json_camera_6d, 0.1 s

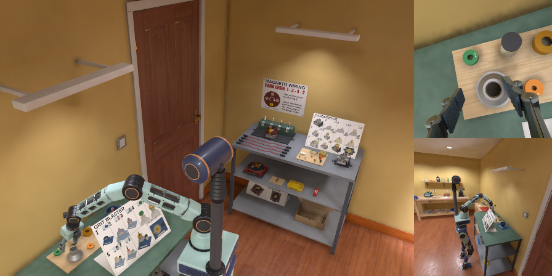R -734 565 1788, -35 70 62, 53 -39 75, 70. Base. Camera 2307, 1 -88 -48
{"arm": {"position": [-0.734, 0.565, 1.788], "rotation": [-0.771, -0.592, 0.236, 0.533, -0.395, 0.749], "gripper": 0.070}, "base": [0.000, 0.000, 0.000]}

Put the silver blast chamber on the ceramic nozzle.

{"arm": {"position": [-0.732, 0.566, 1.792], "rotation": [-0.690, -0.643, 0.332, 0.651, -0.352, 0.672], "gripper": 0.070}, "base": [0.000, 0.000, 0.000]}
